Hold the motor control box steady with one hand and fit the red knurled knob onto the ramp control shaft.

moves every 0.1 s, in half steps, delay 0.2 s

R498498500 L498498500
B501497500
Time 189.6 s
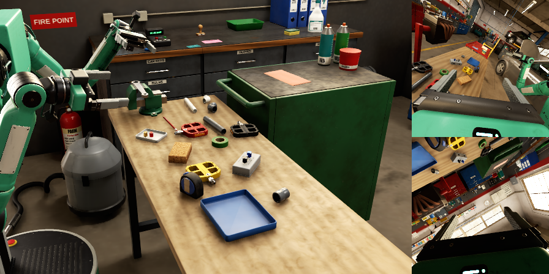C525 R442590505581516557450467580110e354663470 L434598651548514413419468450110e347660706

B504491500
B508481500
B511472499
B515463499
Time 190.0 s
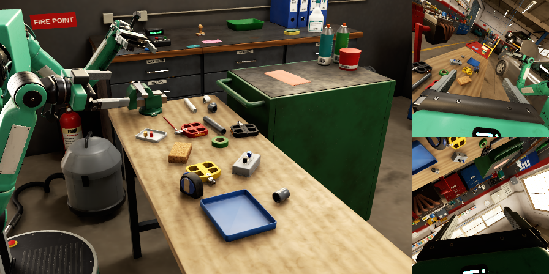C525 R443589503581516556450468581110e355663469 L436598649548513413419468450110e348660704

B518456499
B520450500
B523445500
B524442499
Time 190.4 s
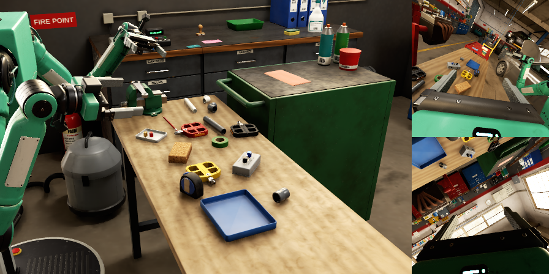C525 R455590488581517556451467581110e365663455 L447598633548514413419468451110e358660691

B525439499
B525438499
B524439499
B524441499
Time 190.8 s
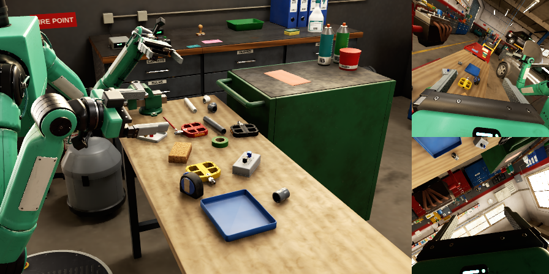C525 R472590464581516556451467581110e382663433 L465598610548514413419468451110e375660669

B522446499
B520451499
B518457499
B515464499
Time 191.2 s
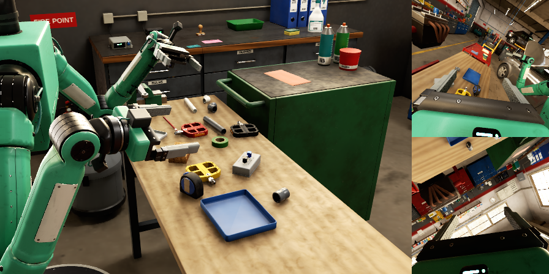C525 R488590442581516556451467581110e398663410 L481598587547514413419468451110e392660646

B511473500
B507482500
B503491500
hold
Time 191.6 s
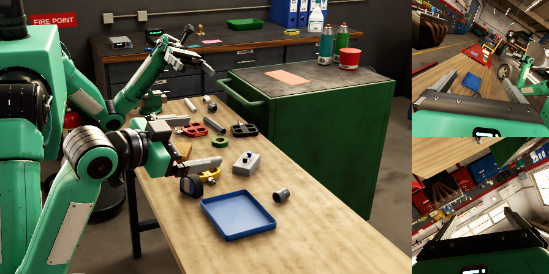C525 R497590429581516556451467581110e408663396 L491598574547514413419468451110e402660632

hold
hold
hold
hold
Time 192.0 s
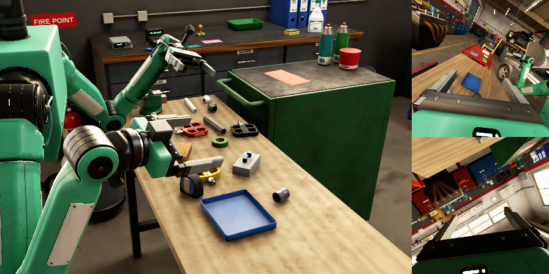C525 R497590428581516556451467581110e409663394 L491598574547514413419468451110e404660630

hold
L496498502
hold
hold
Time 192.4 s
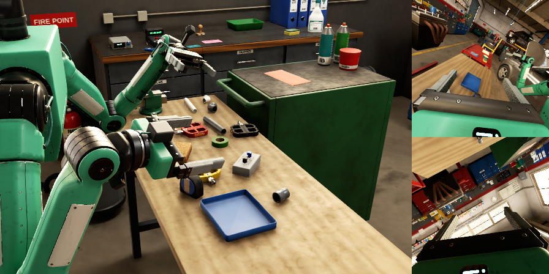C525 R497590428581516556451467581110e409663394 L491598574547514413419468451110e404660630

R508500505502502502500 L494500504502500500500
R521502510504504506500 L489502507504498502494
R542504521507508509500 L481506514506496503500
R563508529509514515496 L474510520508496505489
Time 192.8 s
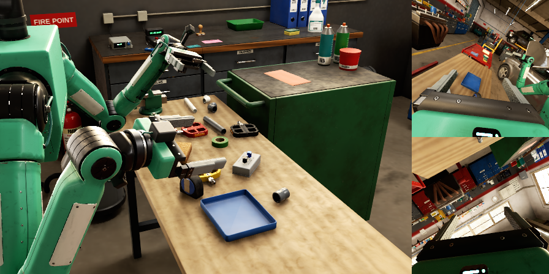C525 R499590429582517555452466581110e410663394 L490598574547515413419468451110e404660630

R576512540514516519500 L468514527511496507500
R582516547516518521497 L466516529513496509494
R581518557516520523500 L466516529513496509500
R576518566516520525500e590476515 L466518529513494507494
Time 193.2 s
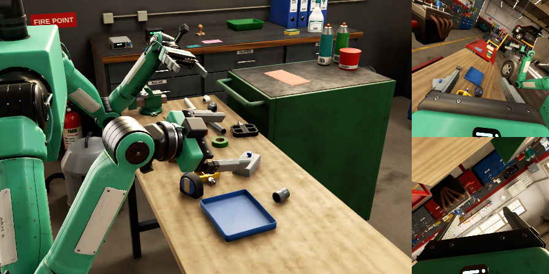C525 R514593436584523549466453581104e418658391 L485601579549523416422468445091e398659635

R564518575516520525500e593484534 L468520531515494507500
R555520582516522523496 L471522533515496509494
R540522589516522525500 L473522532513496509500
R526524594518520525500 L475524532513494509494e470490521
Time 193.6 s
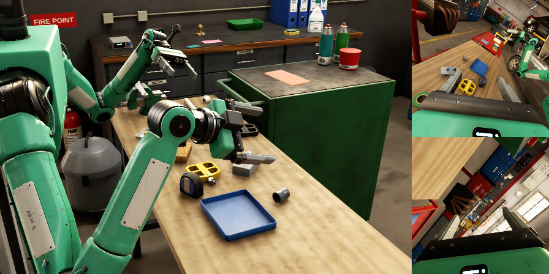C525 R531597451586533539488439579100e436653394 L478606585551535422427470439079e390656642

R514524593518520525500 L479524534513494509500e471490518
R502526590518522525496 L481526536515494507494e472488520
R489526585518522525500e550500574 L481528536515494507500e470486521
R481528580516520525500e543480537 L481528536513496509494e471486518
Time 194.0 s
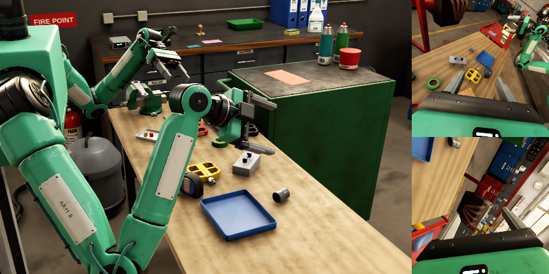C525 R536603472584545530513429570096e454654411 L473611593552546428432471433067e383653647

R474530572516520527500e540472519 L481528534513496509500
R471534565518520527496e536474519 L483528534515494507494
R469534561518520525500e530480522 L481532534515494509500
R469534557518520525500e528482524 L481534532515494509494
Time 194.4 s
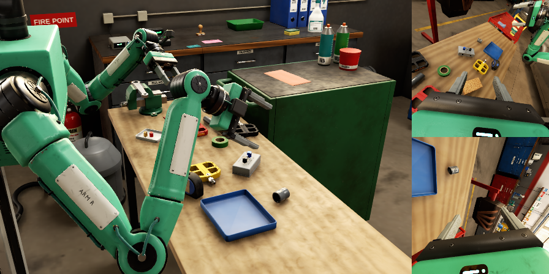C525 R532610489578558523538426556092e464651421 L470618601551556435436474427055e375650651

R470534553518520527500e526482522 L478534530515494509500
R476536550518518527496e524482522 L476534528513494509494
R482536550518520527500e524482522 L474534524513494507500
R486538549518520527500e522482522 L472536520515496507494
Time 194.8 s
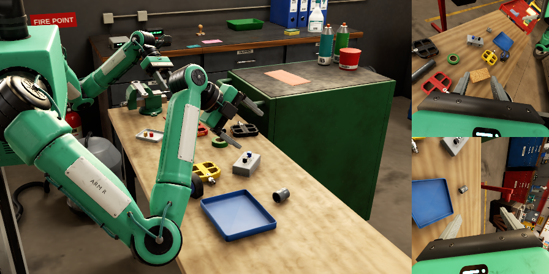C525 R526618502570569520559429538088e470646426 L465626608550566444441478422043e368648654

R492538549518520525500e520482520 L471538518515496509500
R498540548518520525496e518484521 L471536516513494509496
R500542550518520527500e518484521 L471536514513494507500
R502540550518520527500e511496531 L471538514513496507500
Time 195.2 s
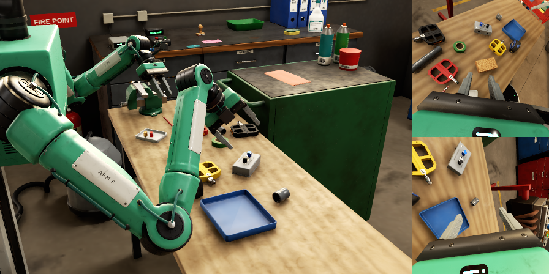C525 R524627514559578520577438518084e475642431 L460635613548574453446483418033e359646655

R502542548518520525500e500516544 L469538513513496509500
R500542548518520525500 L469538511513494509500
R502544546518520525500 L471540508513494507500
R502544546518520525500 L471540508513496507500
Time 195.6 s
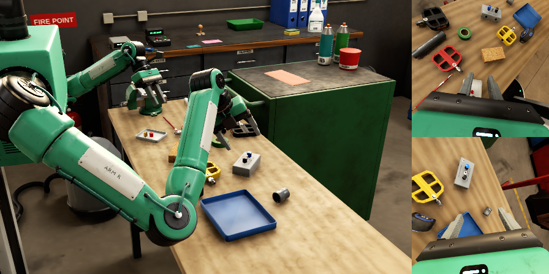C525 R525637525546586523589454497084e477642438 L453643617545581462450488414034e351645655

R500544544516520525500 L472540506513496507500
R500546542516520525500 L472540504513494507500
R502546542518520523500 L472540504513494507500
R499546540518520523500 L472538504513496507500
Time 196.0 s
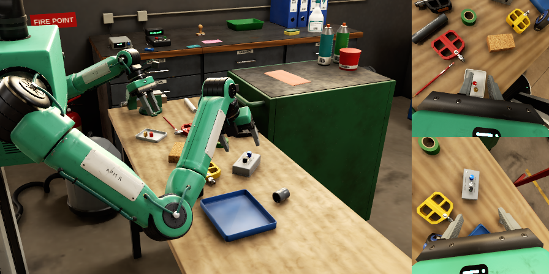C525 R525648536532591528594474478084e474648449 L447653619542586472454493412034e343644653

R499542534516518523500 L474534502510496505500
R500536528514516519500e473526538 L478530502508496505500
R500526520511512513500e477522532 L486522501506498503500
R499514510507508507500 L492512501
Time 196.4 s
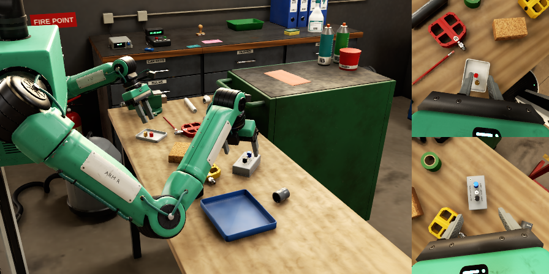C525 R525658545520591535592494462084e469654458 L442662620538590480457498410034e336644651

R498506502 L494504499502500502500
hold
hold
hold
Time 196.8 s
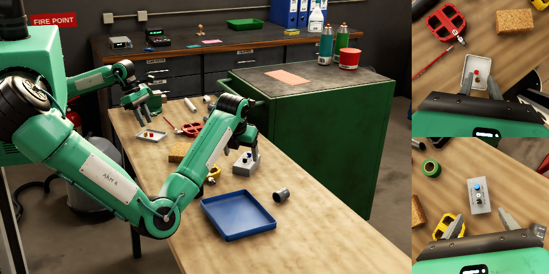C525 R525661547517591538591500458084e465657462 L440664620537591483458500409034e334644650

hold
hold
R498494496 L498496496
L498496494
L498496496
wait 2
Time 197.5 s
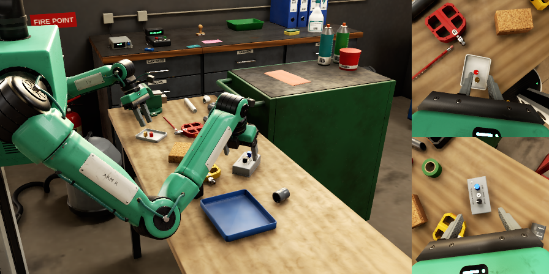C525 R525661547518591538591500458084e465657462 L440664620537591483458500409034e335644651

R500508500500500500497 L502506502
R502520504 L506516505500500500493
R505536508500502500492 L513530507500502500500e505512492
R505546510 L514540505500504500500e505516488
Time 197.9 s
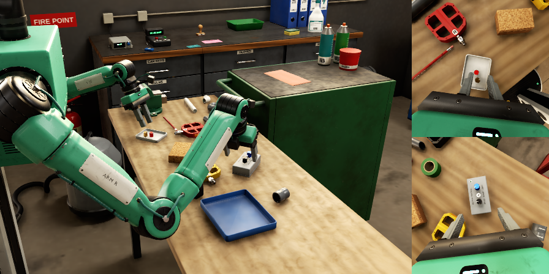C525 R525662547518591538591500458081e465657462 L441665620537591483458500409030e334644651

R503542508 L510538501
R502534504 L506530498500502500500
R500522500 L504520496
R500512500 L502510496
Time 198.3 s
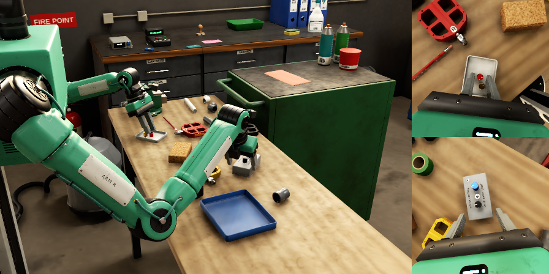C525 R526672549518591538590500457073e463659462 L444674622536591482456499410027e335646648

hold
R498500498
R498498498502502500460 L498498498500500500473
R498498498502502500460
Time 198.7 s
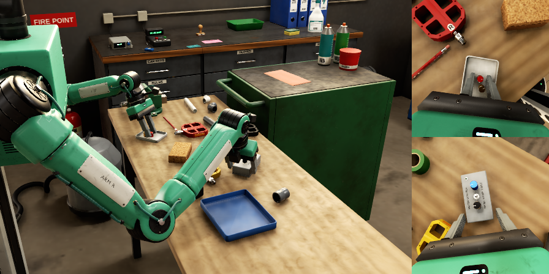C525 R527674550518591538590500457073e462660462 L444676621536591481455499411027e335647648

R498498498500500498460
R500498498500498498490 L500498498
R500498498500500500490
R500498498500500500490
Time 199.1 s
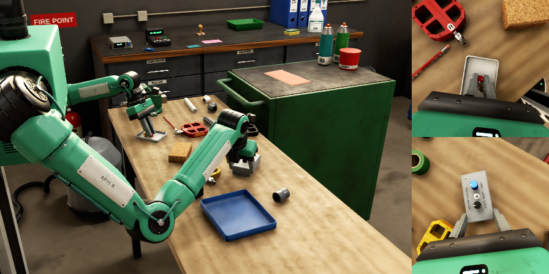C525 R527674550519591538590500456060e462660462 L444676621536591481455499411014e335647648

hold
hold
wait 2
R498500496 L500490496
L504482496
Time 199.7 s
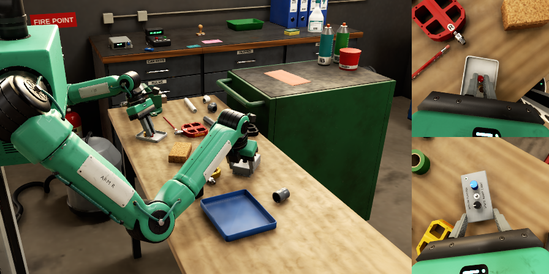C525 R527674550518591538590500457060e462660462 L444676621536591481455499411014e335647648

R498502498 L513470489
L525458482502502498500
R498502498500500500500 L542452470502514500500
L557454459500528500500e602508520
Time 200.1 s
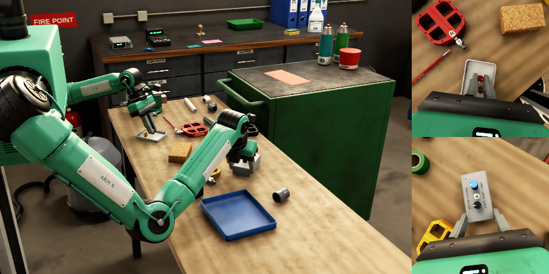C525 R527674550519591538590500456060e462660462 L447671620536591482455500411014e338647649

L566460452498534500500
L568466450498536500500
L568472448500538498500
L570478448500538498500
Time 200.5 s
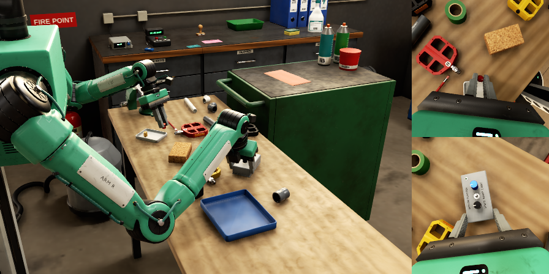C525 R527674550518591538590500456060e462660462 L460662611531592475438500422014e358648653

R498502498 L570482448498538500500e608512473
L570486450500538500500e606508467
L570490448500538498500e600496470
L570490448500536498500e595474484
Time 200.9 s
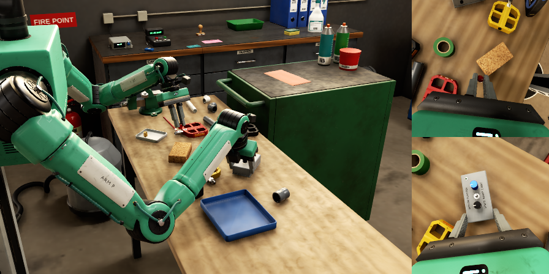C525 R527674550518591538590500456060e462660462 L475658600522591466417499444014e383650650

L570492450500536498500e595470482
L570494452500536498500
L570498450500538500500
L570498448500538500500e589468460
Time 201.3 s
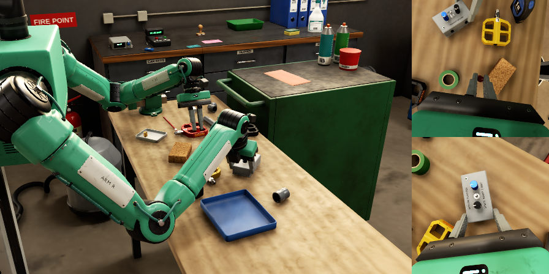C525 R527674550518591538590500456060e462660462 L491657589512591461405500469014e405646645

L570500450500536498500e585456465
L568502452500536498500
L568504452500538498500
L570506452500538498500
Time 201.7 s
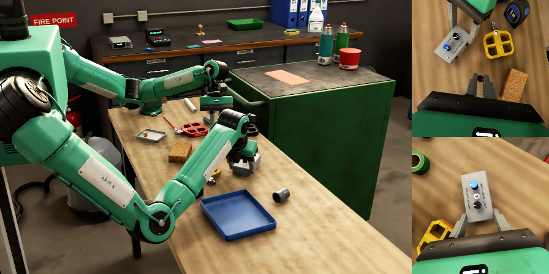C525 R527674550518591538590500456060e462660462 L508657579500591459400499498014e424639637

L570510452500536500500
L566512454500534500500
L557512461502530498500
L544510470502524496500
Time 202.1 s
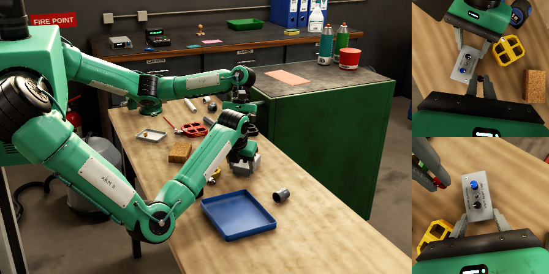C525 R527674550518591538590500456060e462660462 L523660568488591460404499527014e442631623

L529508482500516498500
L515504489500508500500
L504502496500504498500
hold
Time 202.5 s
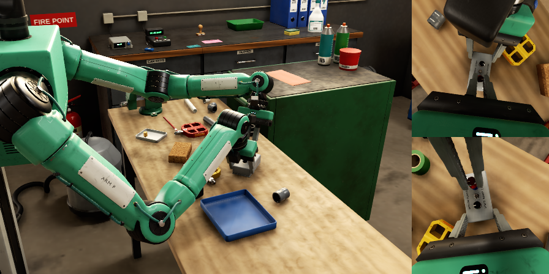C525 R527674550518591538590500456060e462660462 L532662563482591463410500543014e453623610

L498498500500500500500
hold
hold
L494498495
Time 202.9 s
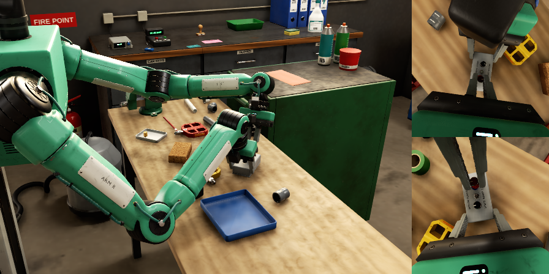C525 R527674550518591538590500456060e462660462 L533662562482591463410500544014e453622608

L489500491
L487502487
L487504485
L489508489
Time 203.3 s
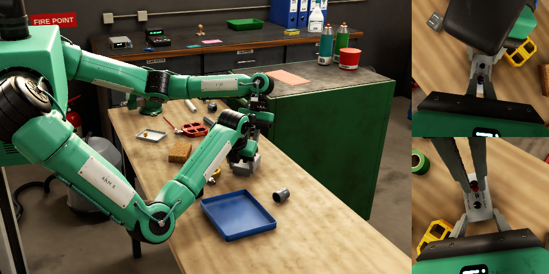C525 R527674550518591538590500456060e462660462 L532662561482591463410500544014e453623609

L494508495
L498506498
L498504500
hold
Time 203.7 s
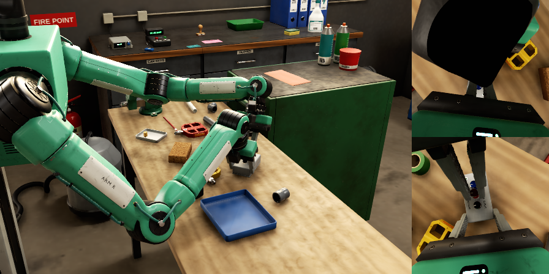C525 R527674550518591538590500456060e462660462 L530664559482591463410500544014e452625609

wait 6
L498500500
L498504500
L498506500
L498508498
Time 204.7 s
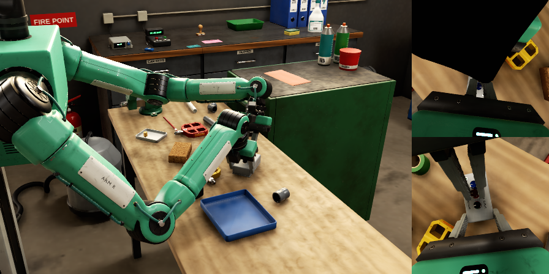C525 R527674550518591538590500456060e462660462 L530665559482591463410500544014e452625609

L498508500
L498510500
L498512498
L498514498
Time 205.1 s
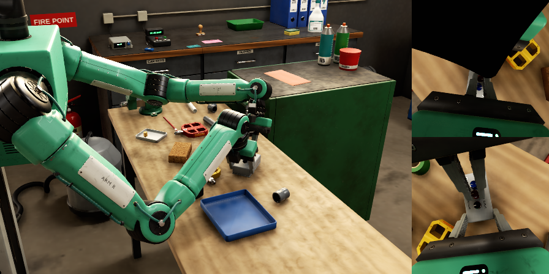C525 R527674550518591538590500456060e462660462 L530666559482591463410500544014e452626608

L498516498
L498518498
L498520498
hold
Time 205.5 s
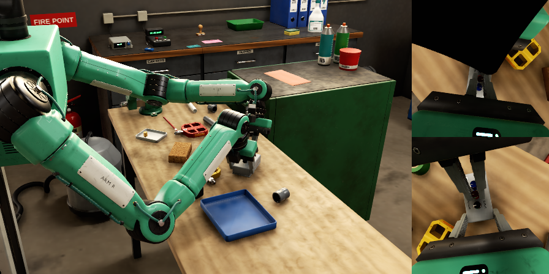C525 R527674550518591538590500456060e462660462 L530667559482591463410500544014e452626608

hold
L498506498
L498500500
L498496500
L498492500
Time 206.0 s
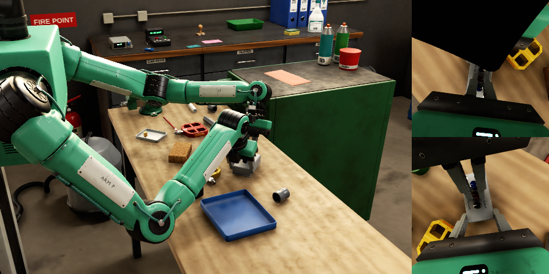C525 R527674550518591538590500456060e462660462 L530668559482591463410500544014e452626608

hold
hold
R498500498 L498496498
R498500498498500500515 L498498500500500500514
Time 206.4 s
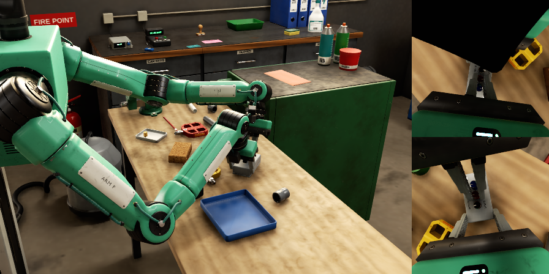C525 R527674550519590539590500456060e461661462 L530668559482591463410500544014e452626608

R498498498
hold
hold
L496498498
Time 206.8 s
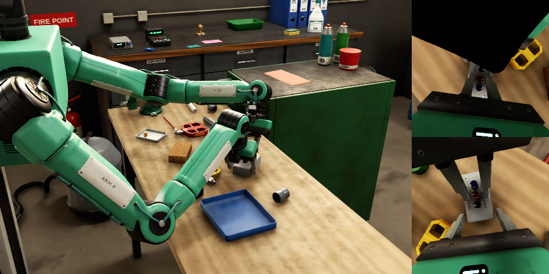C525 R527674550519591538590500456075e462660462 L531668559482591463410500544028e452626608

R498488498 L496488500
R498474496 L498474502e504494496
R497452486 L499452512e506484501
R498432474 L498432522e507474511
R498420458 L498420542e508460525
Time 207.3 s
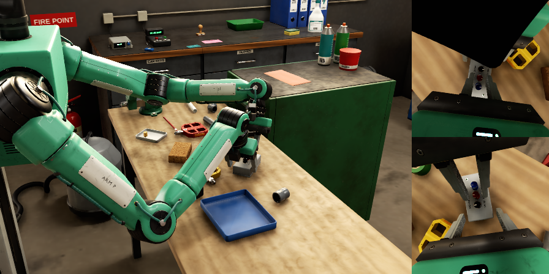C525 R527672549519591538590500456075e462660462 L530665560482591463410500544028e452626609

R497422446 L499422554e505448538
R496442452 L500442546e505452532
R497468468 L499466530e504466520
R499486484 L497484514
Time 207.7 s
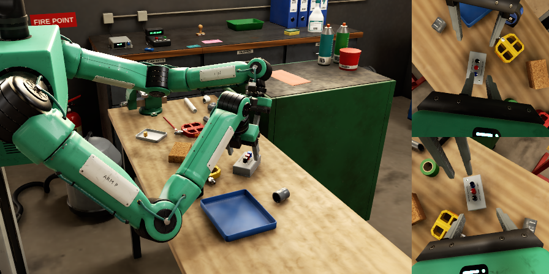C525 R527656541519591538590500456075e467656458 L531650568482591463410500544028e453618615

hold
R498498500
hold
hold
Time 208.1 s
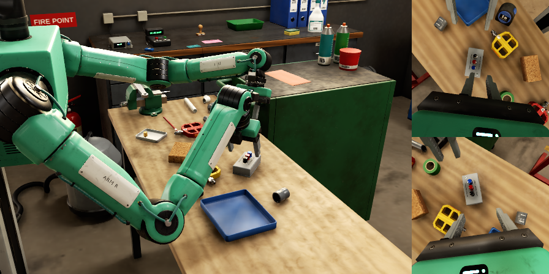C525 R527652536519591538590500456075e468655456 L530645572482591463410500544028e452614619

hold
hold
R498500500 L498498500
hold
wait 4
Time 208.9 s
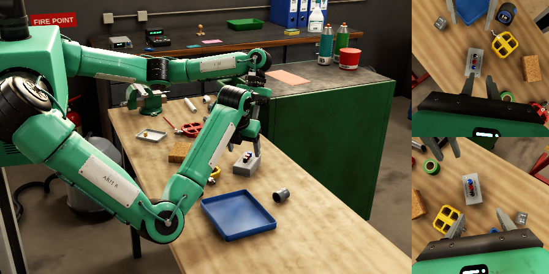C525 R527652537519591538590500456075e468655456 L531645572482591463410500544028e452614619

hold
hold
hold
hold
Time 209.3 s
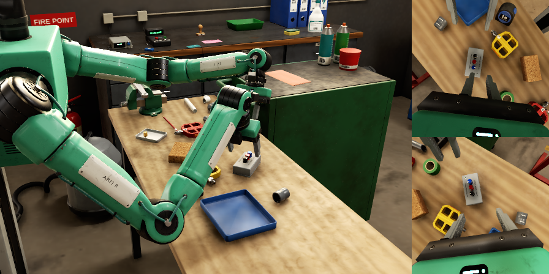C525 R527652537519591538590500456075e468655456 L531645572482591463410500544028e452614619

hold
hold
hold
hold
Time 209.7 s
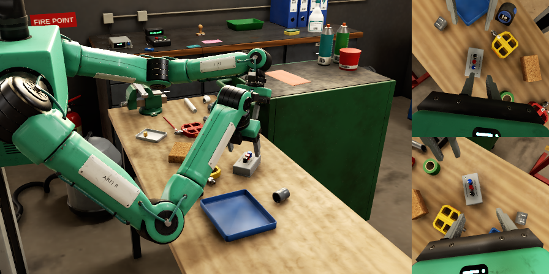C525 R527652537519591538590500456075e468655456 L531645572482591463410500544028e452614619

done
